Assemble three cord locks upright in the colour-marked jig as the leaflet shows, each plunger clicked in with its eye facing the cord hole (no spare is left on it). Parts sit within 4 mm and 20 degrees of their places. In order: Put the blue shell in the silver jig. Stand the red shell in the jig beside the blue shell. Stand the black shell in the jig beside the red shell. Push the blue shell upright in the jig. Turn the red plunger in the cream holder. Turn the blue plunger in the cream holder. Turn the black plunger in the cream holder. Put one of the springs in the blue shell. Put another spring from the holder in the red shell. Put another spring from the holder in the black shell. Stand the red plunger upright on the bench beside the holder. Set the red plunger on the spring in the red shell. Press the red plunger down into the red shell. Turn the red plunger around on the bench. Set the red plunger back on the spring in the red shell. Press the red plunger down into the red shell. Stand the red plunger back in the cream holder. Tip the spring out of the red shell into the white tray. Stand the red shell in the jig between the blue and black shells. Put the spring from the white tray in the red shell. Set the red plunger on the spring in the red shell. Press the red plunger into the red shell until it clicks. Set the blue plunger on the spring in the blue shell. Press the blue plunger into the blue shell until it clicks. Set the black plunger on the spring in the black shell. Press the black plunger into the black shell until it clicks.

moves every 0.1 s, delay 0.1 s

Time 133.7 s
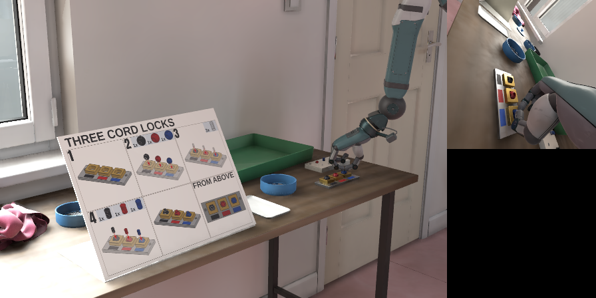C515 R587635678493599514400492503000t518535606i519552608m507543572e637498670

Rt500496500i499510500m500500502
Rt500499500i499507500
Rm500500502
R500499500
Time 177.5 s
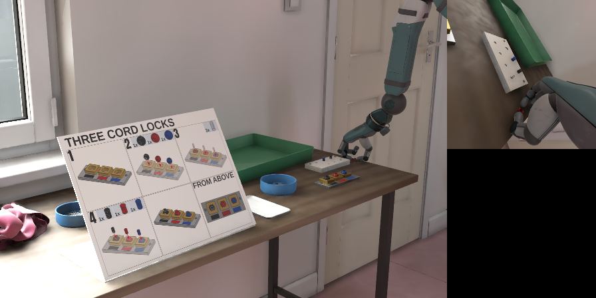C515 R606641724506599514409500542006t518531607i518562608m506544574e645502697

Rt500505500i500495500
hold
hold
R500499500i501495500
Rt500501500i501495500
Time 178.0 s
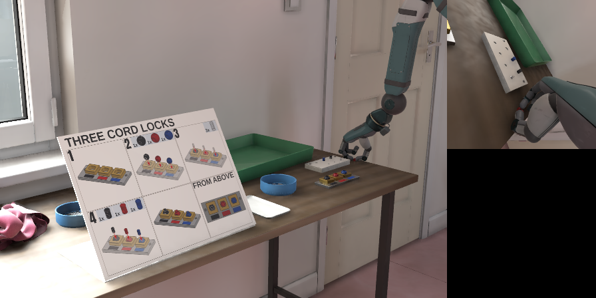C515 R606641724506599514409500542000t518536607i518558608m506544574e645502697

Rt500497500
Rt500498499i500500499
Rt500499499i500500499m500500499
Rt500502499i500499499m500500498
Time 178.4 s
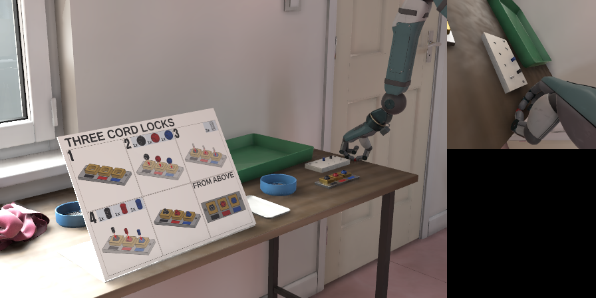C515 R606640724506599514409500542000t518534606i519554607m506544574e646502697

Ri500499500m500500497
Rt500505501i500497501m500500501
Rt500501500i499500500m500500501
Rm500500501
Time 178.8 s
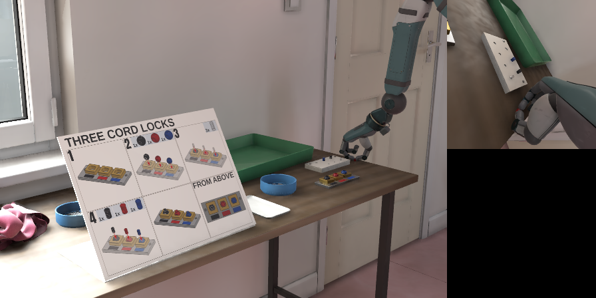C515 R606640724506599514409500542000t517535607i519554608m507543573e646502697

Ri500500499m500500498
R500499499
R502497496
R505496492500499500500t500501499i500499500
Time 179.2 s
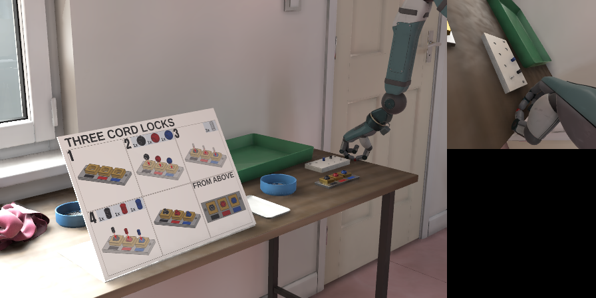C515 R606640724506599514409500542000t517535607i519554607m507544571e646502697

R509498485500498500500
R511499479500497500500
R511499472500496500500m500500499
R507499469500494500500
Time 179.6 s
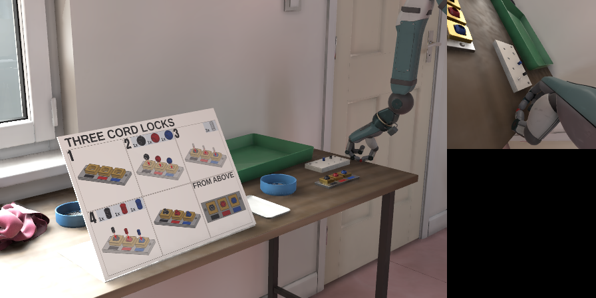C515 R610639717506599514408500539000t517535606i519554608m507543571e646500695

R500501471500493500500
R494502475499494500500
R493502483499496500500
R495502490499497500500
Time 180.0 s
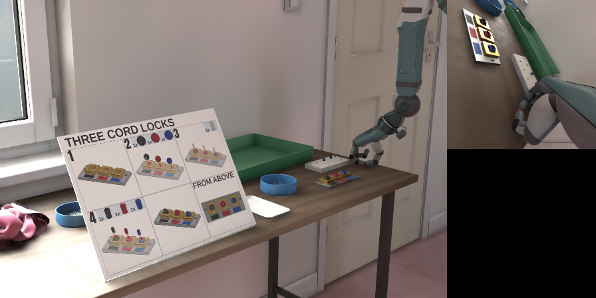C515 R610639705504599514405500530000t517535606i519554608m507544570e643499689

R498502495
R499501498
R500500500500500500500
R500500500
hold
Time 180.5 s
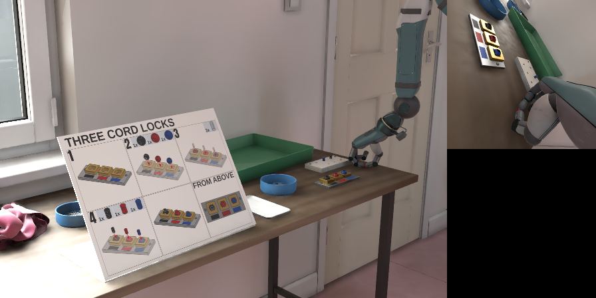C515 R609640704504599514404500529000t517535606i519554608m507544570e642500688

R500500500498503501500
R500500501496507502500
R500500501493512504500
R501500501491516506500
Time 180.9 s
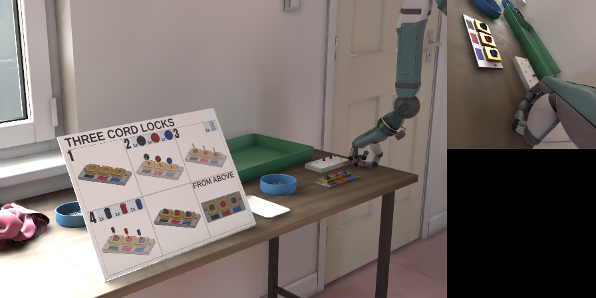C515 R609640704502600508407499538000t517535606i519554608m507544570e642500689

R501500501489518507500
R501500501489518507500
R502501501489518508500
R502501501490518509500
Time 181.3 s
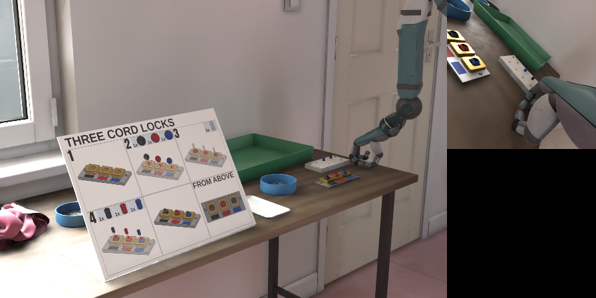C515 R609640703491599493421498561000t517535606i519554608m507544570e642501691

R502501501490518510500
R502501501490517510500
R502501501491517511500
R502501501491516512500
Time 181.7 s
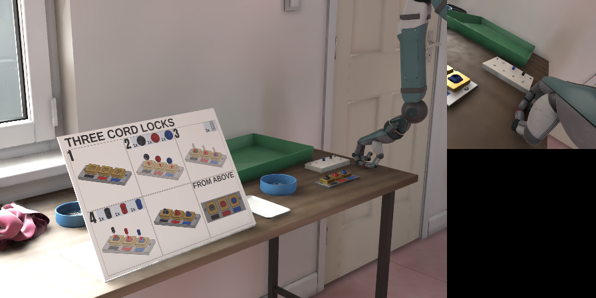C515 R609640703476596484437498578000t517535606i519554608m507544570e641503692

R502501500492516514500
R502501500492515514500t500501500i500498499
R502501500493513514500
R502501500495510513500
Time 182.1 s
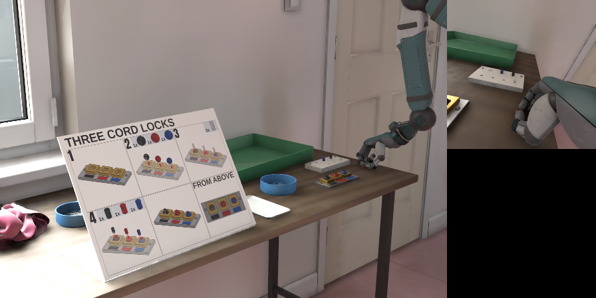C515 R609640703451585480459498591000t517535606i519554608m507543570e637511696

R501501500496508511500
R501501500496506508500
R501501500497504506500
R501501500499503504500
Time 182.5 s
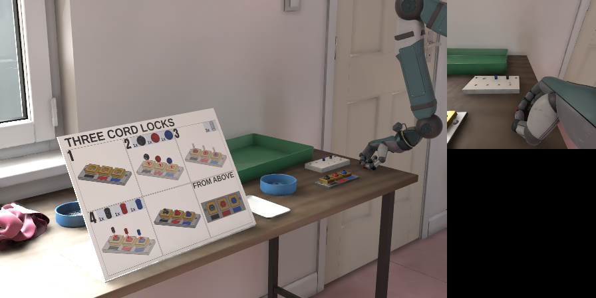C515 R609640703439577481468498595000t517535607i519554608m507543570e635517698

hold
hold
R499496500501499498500
R499493500502497496500
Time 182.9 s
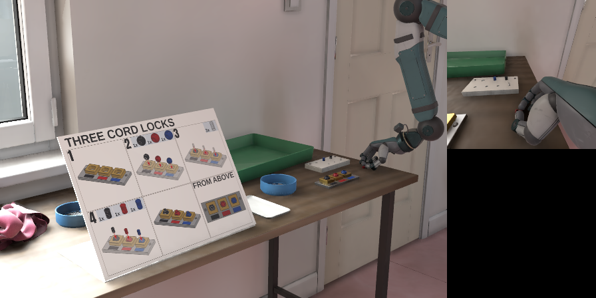C515 R609640703437576481469498595000t517535607i519554608m507543570e635518698

R499493500504494493500
R499494500506491489500
R498495500508487486500
R497495500510484484500
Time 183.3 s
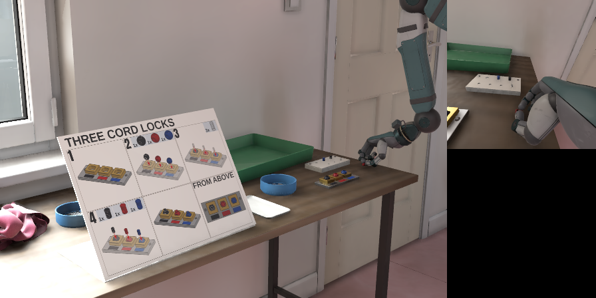C515 R609638703452586481456496590000t517535607i519553608m507543570e639508695

R497496500512481483500
R497497500513479484500
R498497499513478485500
R498498499513478486500
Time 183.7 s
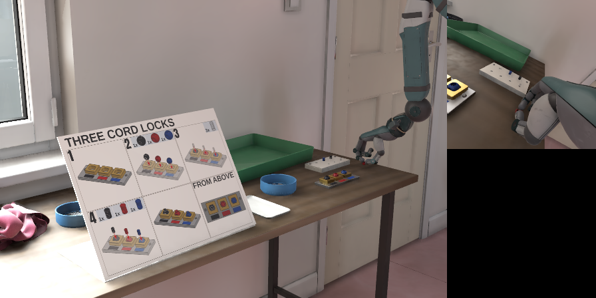C515 R609637704479597489431493572000t517535607i519553608m507543570e643500691

R498499499514477487500
R497499499515477489500
R498499498516477491500
R499499497516476492500
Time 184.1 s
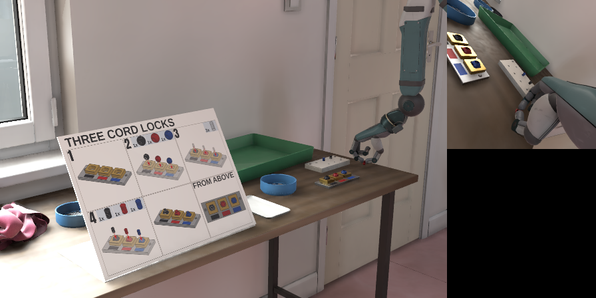C515 R609636704496600507410494543000t517535607i519553608m507543570e644498688

R499500497517477493500
R499501498518477495500
R499502497519477497500
R500502497520478498500
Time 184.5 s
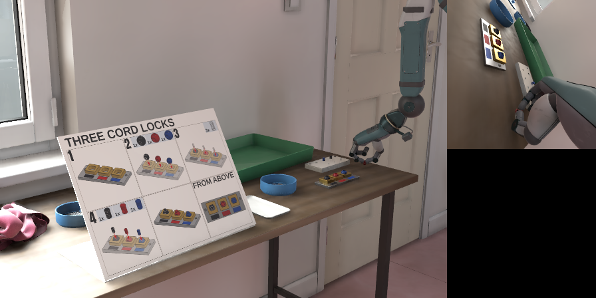C515 R608636704497595532401494509000t517535607i519553608m507543570e642499687

R501502497519481499500
R500502498517484500500
R500503498515487501500
R500502498513490501500
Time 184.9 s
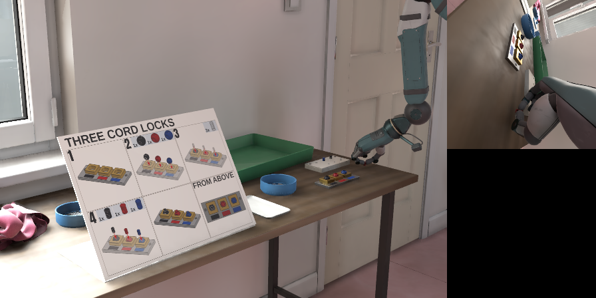C515 R608637704487583554402496482000t517535607i519553608m507543570e637504686

R501502499509493501500
R501501500506496501500
hold
hold
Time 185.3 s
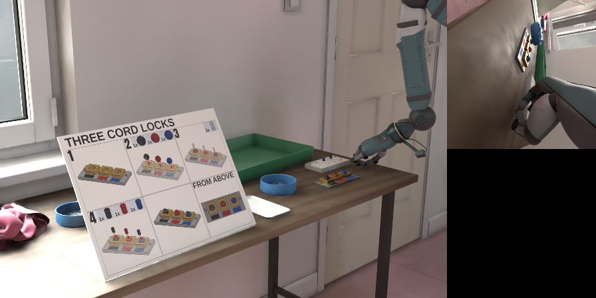C515 R608637704482578560403496475000t517535607i519553608m507543570e635507687

R500502500501499500500
R500503500
R500503500501499500500
R500503500502499501500
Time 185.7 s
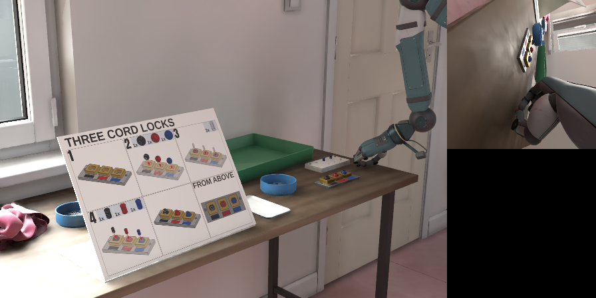C515 R608638704481577561404497474000t517535607i519553608m507543570e634508687

hold
R500501499501499500500
R500501499501499500500
R500501499
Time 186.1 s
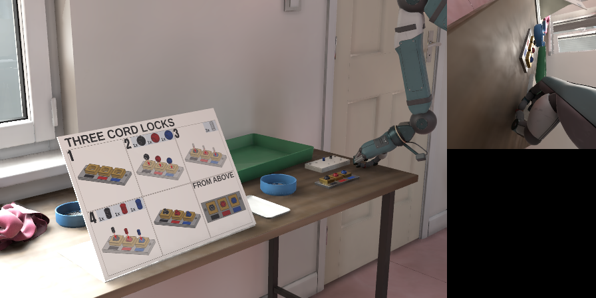C515 R608639704479575562404497472000t517535607i519553608m507543570e633510687

hold
R501500499501499500500
hold
hold
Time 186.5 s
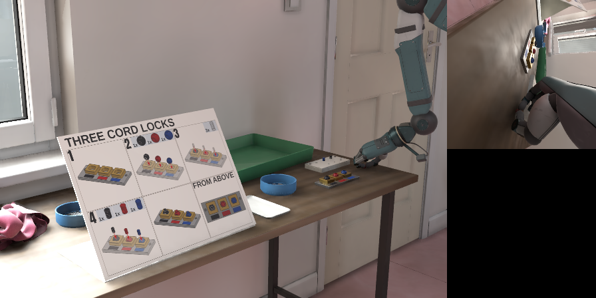C515 R608639703479575563404497471000t517535607i519553608m507543570e633510687

hold
Rt500501500i500499500
Rt499500500i500499500
Rt500498500i500502500
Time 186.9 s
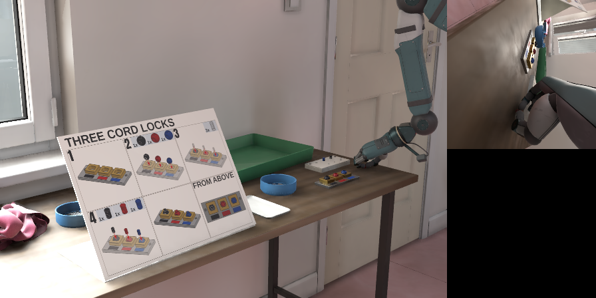C515 R608639703479575563404497471000t517535607i519553608m507543570e633510687

Rt500495501i499505500
Rt501492501i499510499m500500501
Rt501497500i499509500m500500502
hold
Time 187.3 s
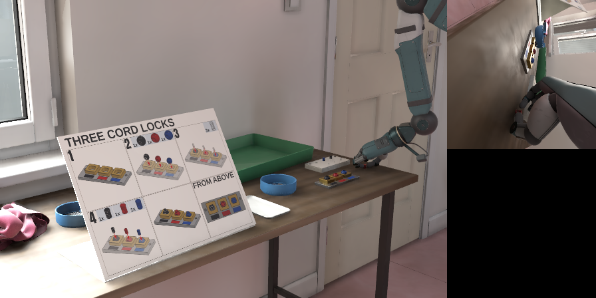C515 R608639703479575563404497471009t517529607i518562607m507543571e633510687

Rm500500502
Rm500500502
hold
R500497500499501500500
R500493500498501500500
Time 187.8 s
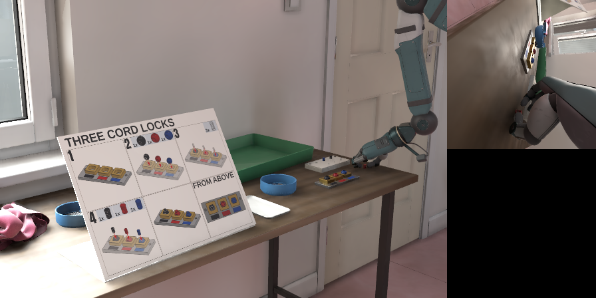C515 R608638703479575563404497472008t518530607i518564608m507543574e633510687

R500491501496503500500
R500493501492506500500
R500495502488510500500
R500497502485512500500
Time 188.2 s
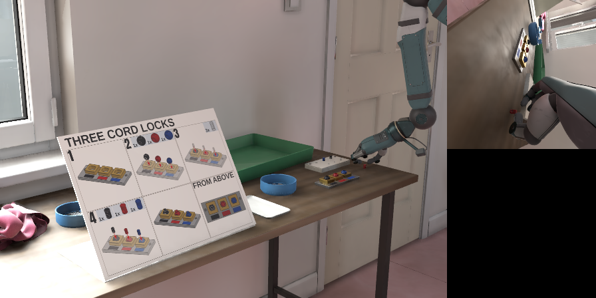C515 R608636703484582556402494481008t518530607i518564608m507543574e637504686

R500498502483515500500
R500498503482517500500
R500498503482517499500
R500499502484516499500
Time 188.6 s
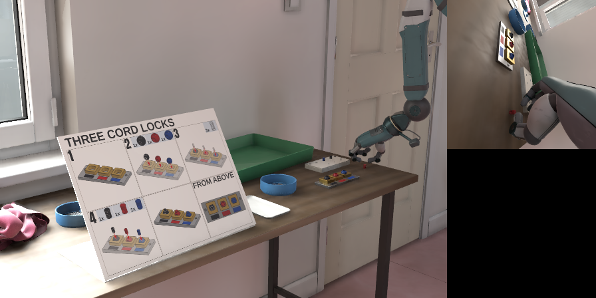C515 R609635704494592538400492503008t518530607i518564608m507543574e641500686

R501499502487513499500
R501499502490511500500
R500499501493508500500
R500500501495506500500
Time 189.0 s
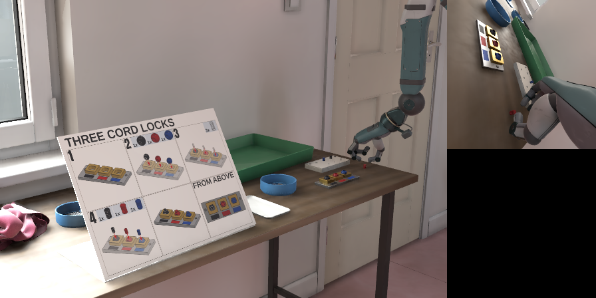C515 R609635704500598520403496523008t518530607i518564608m507543574e644496687

R500500501497503500500
hold
R500500500500500500500
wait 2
R499503500
R499507499
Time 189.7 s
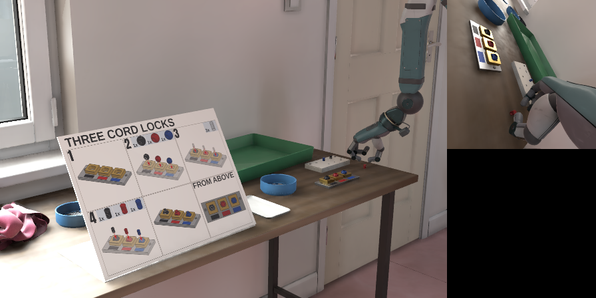C515 R609635704501598518404496526008t518530607i518564608m507543574e644497687

R499507499
R499506500
R500503500
hold
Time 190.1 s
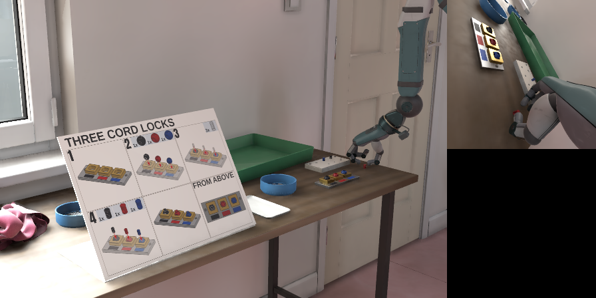C515 R609638704501598518404496526008t518530607i518564608m507543574e642499688

hold
Rt500505500i501495500
hold
hold
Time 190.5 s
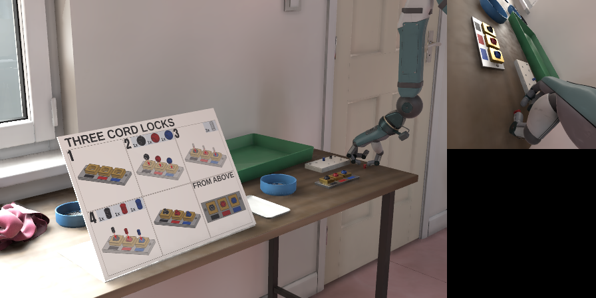C515 R609638703501598518404496526004t518533607i519561608m507543574e642499688

Ri500495500
Ri500495500
Rt500497500i500495500
Rt500496500i501495500
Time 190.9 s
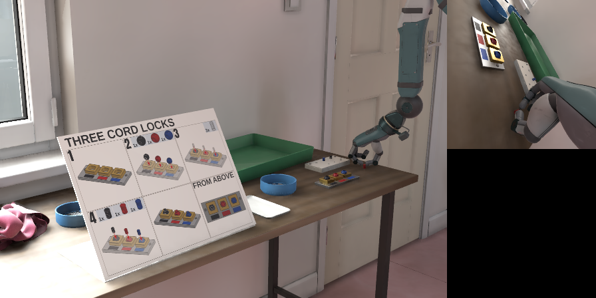C515 R609638703501598518404496526000t518535607i519555608m507543574e642499688

Rt500499500i500499500
Rt500502499i500500499m500500499
Rt500505500i500498500m499500501
Rt500505500
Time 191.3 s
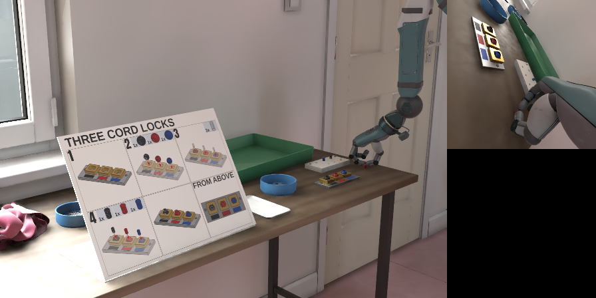C515 R609638703501598518404496526000t518535606i519554607m507543573e642499688

Rt500501500i500501500
Rt500501499i500499499m500500499
Ri500499498m500500497
Rt500502499i500497499
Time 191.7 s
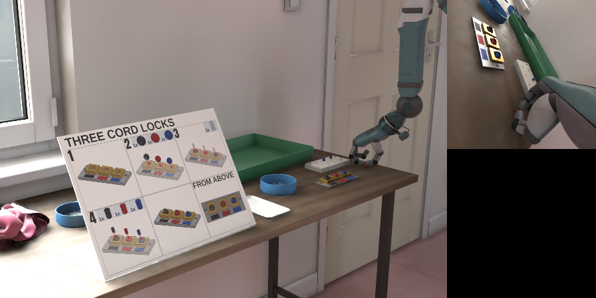C515 R609638703501598518404496526000t518535607i519554608m506543573e642499688

Rm500500497
hold
hold
R500499500
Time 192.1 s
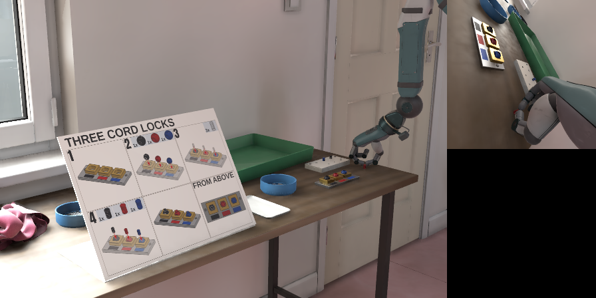C515 R609638703501598518404496526000t517535607i519554608m506543571e642499688

R500498500
R500497500
R500495499
R497490497499499499500
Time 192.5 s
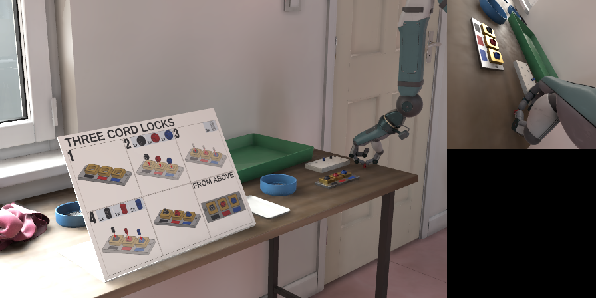C515 R609637703501598518404496526000t517535607i519554608m506543570e643498687

R493485494499498499500
R484479484497496497500
R474476473495494495500
R465480464494492494500
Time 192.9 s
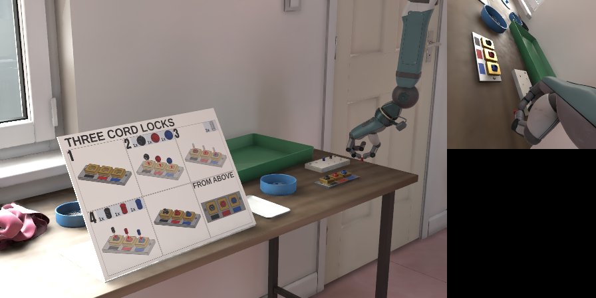C515 R604630699504599515402500522000t517535607i519553608m506543570e647492683

R461489458495491494500
R462498459495492494500
R466504463496493495500
R472507469497495496500
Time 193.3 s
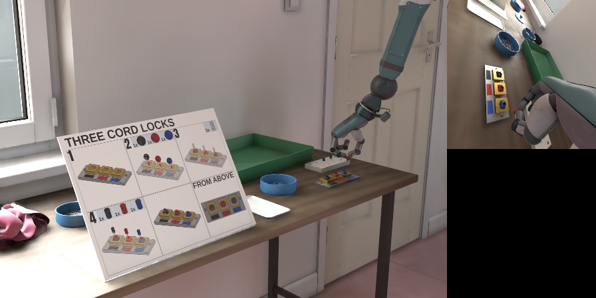C515 R588627681512599508401511508000t517535607i519553608m506543570e644490670

R478507475498496497500
R485506482498497498500
R490504488
R495502494499499499500
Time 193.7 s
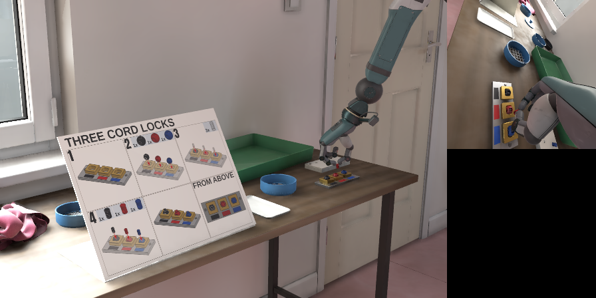C515 R581629673515599506401515504000t517535607i519553608m506543570e640494667

R498500498
hold
hold
R500504500499503501500
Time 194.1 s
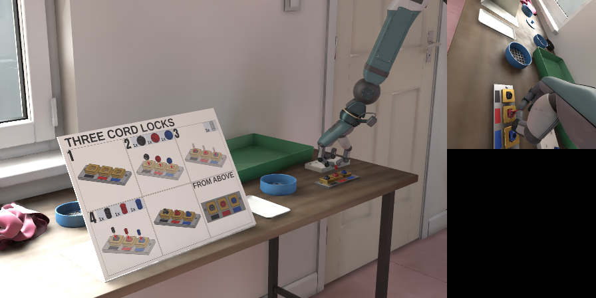C515 R580629672516599506401516503000t517535607i519553608m506543570e640494666

R500508501498505501500
R501508501498504500500
R500505500
R500502500
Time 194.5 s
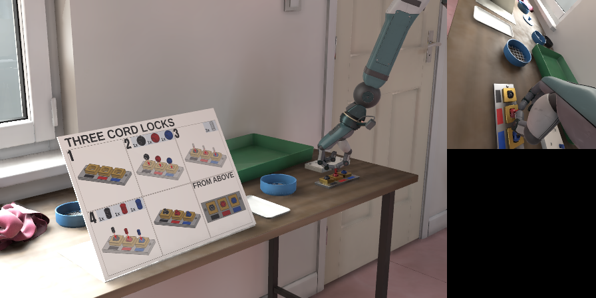C515 R580632672516599503402516508000t517535607i519553608m506543570e638496667

R500502500
R500501501
R499501501
R499501501500500501500
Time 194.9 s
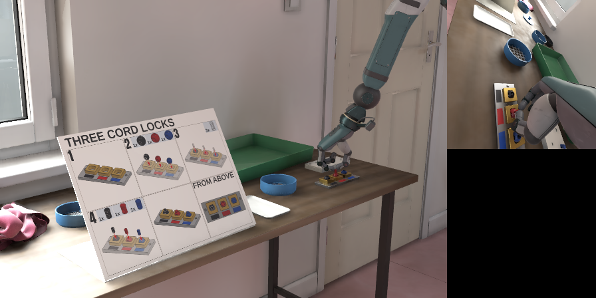C515 R580633673516599503402515508000t517535607i519553608m506543570e638496667

R500501500501500502500
R501501500501499504500
R501500499502498505500
R501500499503497506500
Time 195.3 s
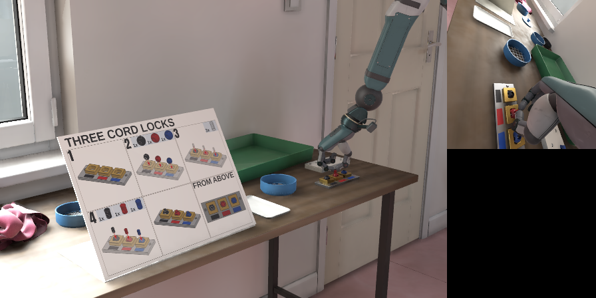C515 R580633673512599504401511507000t517535607i519553608m506543570e637497667

R502500499503497507500
R502501499503498507500
R501501500502498506500
R500500500
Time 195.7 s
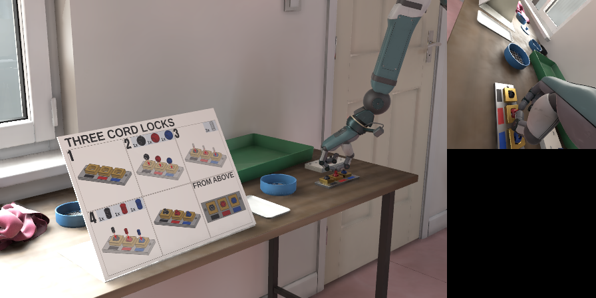C515 R580633672501600509400500503000t517535607i519553608m506543570e637497667

hold
hold
Rt500502500
Rt500501500i500499500
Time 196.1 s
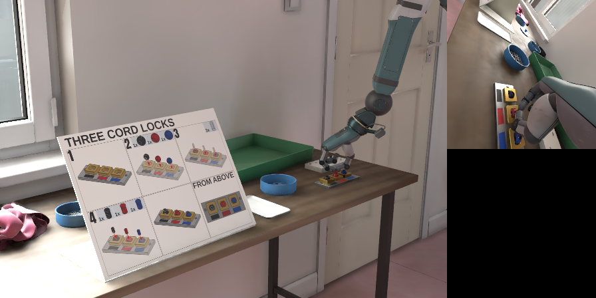C515 R580633672500600509400500503000t517535607i519553608m506543570e637497667

Rt500499500i500501500
Rt500497499i499504500
Rt500494500i499506500
Rt500495500i499510500m500500502
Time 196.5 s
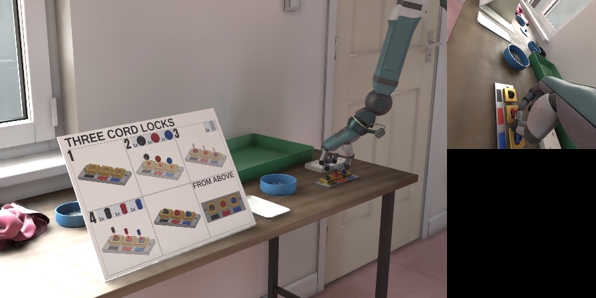C515 R580633672500600509400500503001t517534607i519555608m506543570e637497667

Rt500497500
Rm500500502
Rm500500502
R500499500
hold
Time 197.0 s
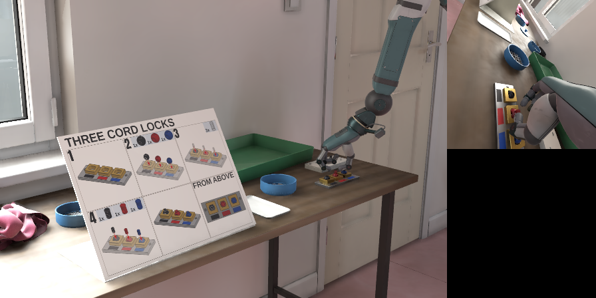C515 R580633672500600509400500503009t517530607i518564608m506543573e637497667

R500497500
R501496500
R504496500499501502500
R506498500498503504500m500500501
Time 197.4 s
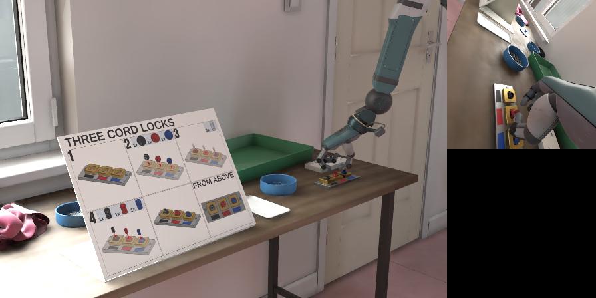C515 R580632672500600509400500503009t517530607i518564608m506543574e638496667

R508499499498504506500
R510501499497505506500
R509501499497504505500
R505501500498503504500
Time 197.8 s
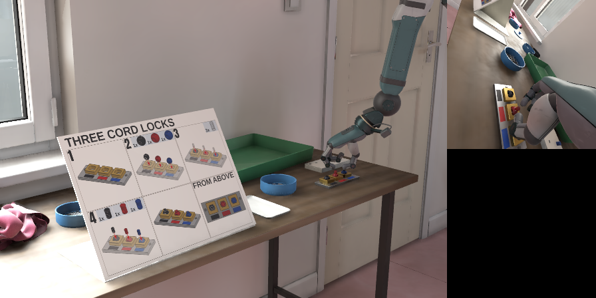C515 R584632672492600505401492510009t517530607i518564608m506543574e638496667

R502501500
hold
hold
R501501500
R502503500
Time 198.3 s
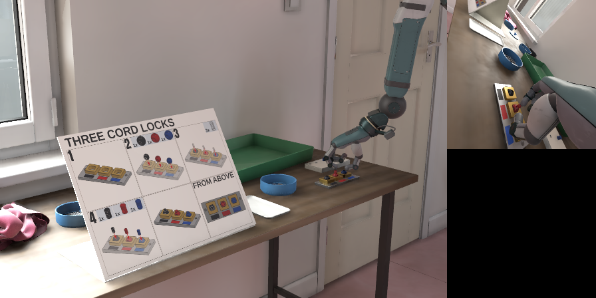C515 R585632672490599504401489511009t517530607i518564608m506543574e638497667

R502504500
R501503500
R500503500
R500503500
